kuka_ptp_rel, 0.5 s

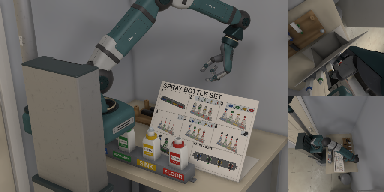R joints 29 38 78 93 53, 474 -189 325, -38 76 -52, -20 -62 -76, 14, tips 15 26 124, 15 67 126, 7 43 74. Torso joints 743. Base. Camera -944 -948 889, 74 56 -38, 59 -81 -4

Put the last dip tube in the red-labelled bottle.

PTP_REL {A1 -0.94, A2 7.26, A3 -9.55, A4 4.90, A5 46.96}
GRIP(13.9)
